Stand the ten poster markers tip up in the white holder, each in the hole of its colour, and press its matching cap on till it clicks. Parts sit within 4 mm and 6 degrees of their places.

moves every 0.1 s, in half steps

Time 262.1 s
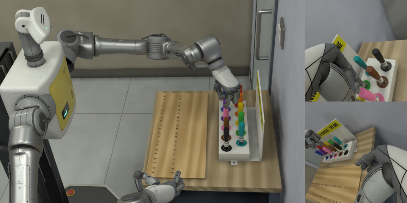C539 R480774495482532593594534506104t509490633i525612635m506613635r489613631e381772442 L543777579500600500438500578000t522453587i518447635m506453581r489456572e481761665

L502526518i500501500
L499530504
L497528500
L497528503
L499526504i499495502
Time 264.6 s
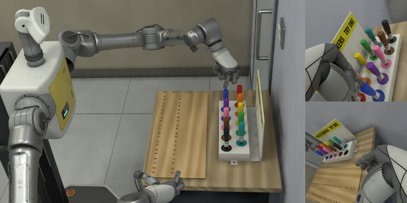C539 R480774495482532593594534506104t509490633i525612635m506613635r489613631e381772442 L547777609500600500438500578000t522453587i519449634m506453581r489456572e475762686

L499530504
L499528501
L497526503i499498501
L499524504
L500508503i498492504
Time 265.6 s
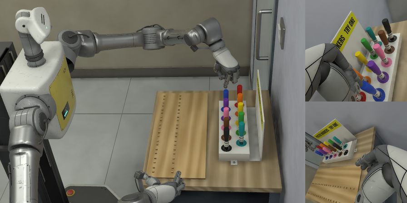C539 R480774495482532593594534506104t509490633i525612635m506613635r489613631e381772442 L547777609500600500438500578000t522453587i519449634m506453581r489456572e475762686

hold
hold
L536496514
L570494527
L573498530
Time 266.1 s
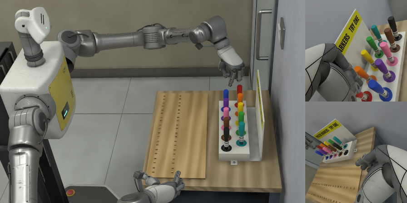C539 R480774495482532593594534506104t509490633i525612635m506613635r489613631e381772442 L554776611499600500438500578000t522453587i519448635m506453581r489456572e476759683

L555508524
L527520515
L509528508
L499530504
L497528503
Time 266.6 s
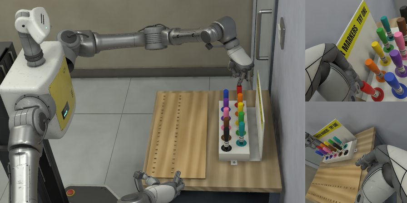C539 R480774495482532593594534506104t509490633i525612635m506613635r489613631e381772442 L561780614500600500438500578000t522453587i519452633m506453581r489456572e478759680

hold
L500522506i499495502
L500498506
L500476500
L495470468i498492503
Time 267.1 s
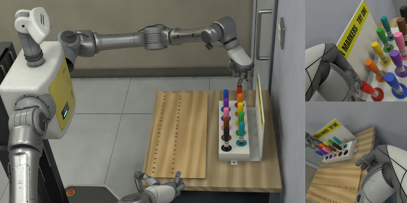C539 R480774495482532593594534506104t509490633i525612635m506613635r489613631e381772442 L562780614499600500438500578000t522453587i519450634m506453581r489456572e478758679

L489476435i499497501
L486494430i500501500
L491504448
L493520475
L497530494
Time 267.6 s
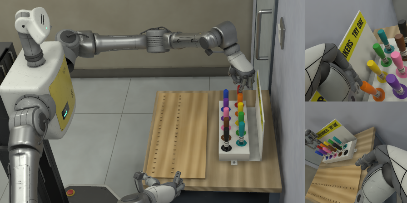C539 R480774495482532593594534506104t509490633i525612635m506613635r489613631e381772442 L560778600500600500438499578000t522453587i519448635m506453581r489456572e480758671

L497532503
L497528503i500499500
L499528504
L500520506i499496502
L500496506i498492504
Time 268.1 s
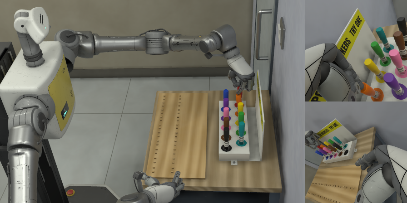C539 R480774495482532593594534506104t509490633i525612635m506613635r489613631e381772442 L560780600500600499438501578000t522453587i520457631m506453581r489456572e480759671

L497474500i498491504
L493470469i498491503
L488476437i499497501
L486492430i500499500
L491504445
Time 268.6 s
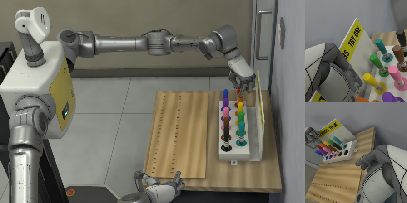C539 R480774495482532593594534506104t509490633i525612635m506613635r489613631e381772442 L559776590499600500438500578000t522453587i518448635m506453581r489456572e482756664

L496520475
L498530496i500501500e498512496
L499530504i500501500
L496528504i500498501
L497528503
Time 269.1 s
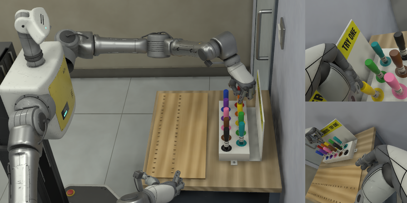C539 R480774495482532593594534506104t509490633i525612635m506613635r489613631e381772442 L558780586500600499438501578000t522453587i519453633m506453581r489456572e482758662

L499522504
L500498506
L500476500i498492503
L496470469i498492503
L488476437i499498501
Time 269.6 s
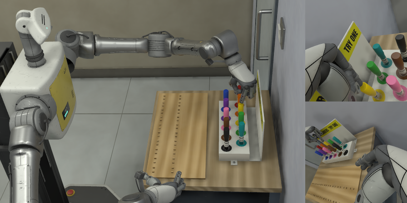C539 R481774495482532593594534506104t509490633i525612635m506613635r489613631e381772442 L559777584499600500438500578000t522453587i518447635m506453581r489456572e482756660

L485492431i500501500
L491506448
L496520475
L497530494
L496530504
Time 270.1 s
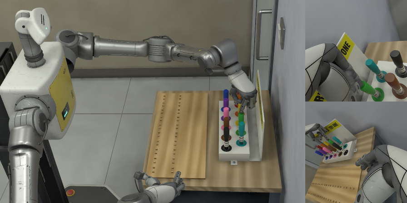C539 R480774495482532593594534506104t509490633i525612635m506613635r489613631e381772442 L557780572500600500438500578000t522453587i519451634m506453581r489456572e483756652

L496526504
L499528504i500497501
L502522504
L500500506i499497501
L499476499
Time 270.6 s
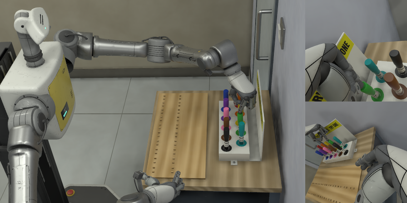C539 R480774495482532593594534506104t509490633i525612635m506613635r489613631e381772442 L557780572500600500438500578000t522453587i519453633m506453581r489456572e483757652

L495470468i499495502
L488474437i499497501
L485494431i500497501
L490506447i500499500
L496520475
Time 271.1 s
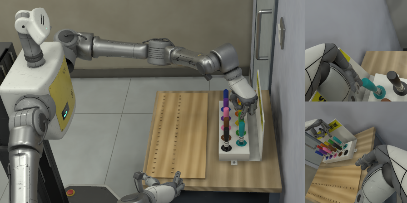C539 R480774495482532593594534506104t509490633i525612635m506613635r489613631e381772442 L555777560499600500438499578000t522453587i519448634m506453581r489456572e483753641

L498528496
L497530503i500502500
L496528504i500499501
L497526503i500498501
L500520506i499495502
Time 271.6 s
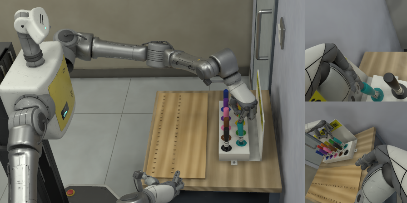C539 R480774495482532593594534506104t509490633i525612635m506613635r489613631e381772442 L555780558500600499438501578000t522453587i520456632m506453581r489456572e482755640

L500498506
L500476506i499494502
L499474504i499494502e503478497
L494480503i499497501
hold
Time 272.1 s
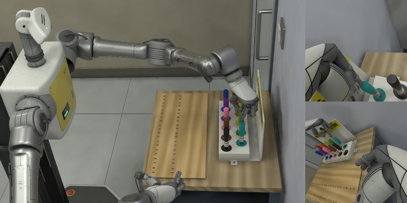C539 R480774495482532593594534506104t509490633i525612635m506613635r489613631e381772442 L556777559500600500438500578000t522453587i519450634m506453581r489456572e483752641

hold
L499498501i500499500
L499498501
L492488503501500496500
L482472505507502487500i500498501
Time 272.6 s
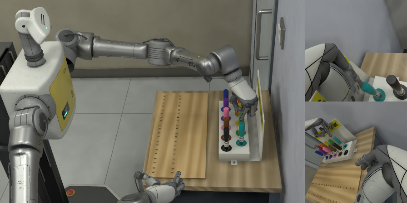C539 R480774495482532593594534506104t509490633i525612635m506613635r489613631e381772442 L555776559501600500438500578000t522453587i519451634m506453581r489456572e483752641

L468462511513504480500
L454466520516504474500
L442478530519504471500
L436488539520506470500
L436494542520506470500
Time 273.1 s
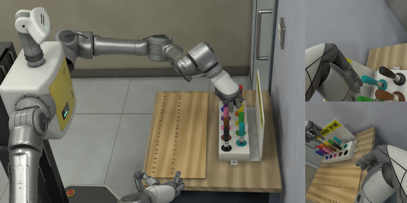C539 R480774495482532593594534506104t509490633i525612635m506613635r489613631e381772442 L544769565524596514441503581000t522453587i519449634m506453581r489456572e483754653

L436496542520506470500
L435498541522506471500
L436500539522504471500
L440504538522504471500
L445508536521504468500
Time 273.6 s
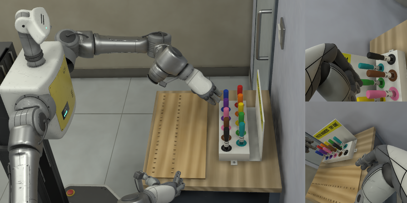C539 R480774495482532593594534506104t509490633i525612635m506613635r489613631e381772442 L531769574548584526446505584000t522453587i519449634m506453581r489456572e481758665

L446512534521504468500e495502526
L449516532523504469500
L450516530522506471500
L452516529522506471500
L450516530521504468500
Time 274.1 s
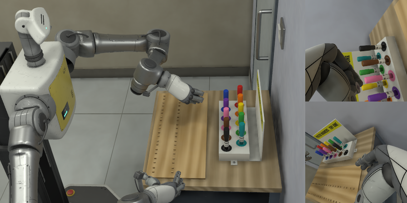C539 R480774495482532593594534506104t509490633i525612635m506613635r489613631e381772442 L518771583572559537452504588000t522453587i519449634m506453581r489456572e480759671

L452516531521504468500
L453516530520504470500
L453518530520504470500
L457516528519502471500
L465512522516502477500e499504501
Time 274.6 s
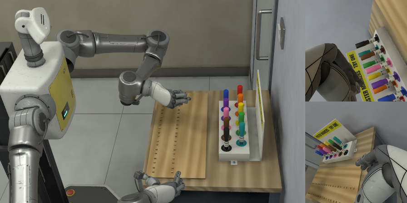C539 R480774495482532593594534506104t509490633i525612635m506613635r489613631e381772442 L507774590586530541457502590000t522453587i519449634m506453581r489456572e478763674

L478508515511500485500e501498499
hold
hold
hold
Lt500499502i499496501
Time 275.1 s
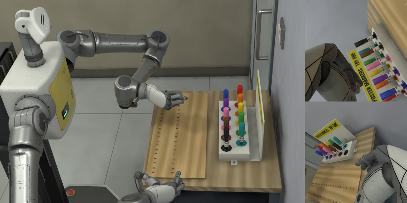C539 R480774495482532593594534506104t509490633i525612635m506613635r489613631e381772442 L504775592588523542457500590000t522453587i519449634m506453581r489456572e478762674

L497498503t498501519i499481504m500499512r500501505
Lt493519541i501464505m499490533r499499526
Lt489543543i505448501m499460549r498471553
Lt489553524i505456496m500444539r498441551
Lt494536505i505475495m501454517r501442528
